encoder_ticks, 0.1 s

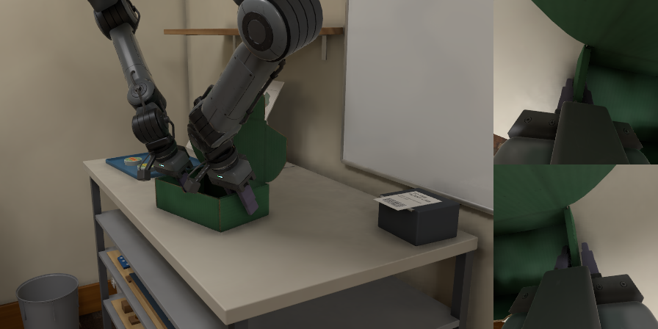R joints 24 37 -98 95 17 -54 75, 317 -127 41, 48 6 -87, 13 -99 1, 24. L joints 44 21 -123 89 -9 -66 136, 301 98 22, 48 7 -88, 14 -99 0, 14. Torso joints 706. Base. Camera -342 -995 422, 59 77 -25, 79 -61 -1
2321,2470,932,3128,2246,1434,2899,24,2543,2287,647,3056,1947,1293,3591,14,706,0,0,2048

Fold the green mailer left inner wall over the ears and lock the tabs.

2339,2531,886,3245,2317,1405,2841,27,2542,2277,634,3042,1961,1287,3593,4,706,0,0,2048
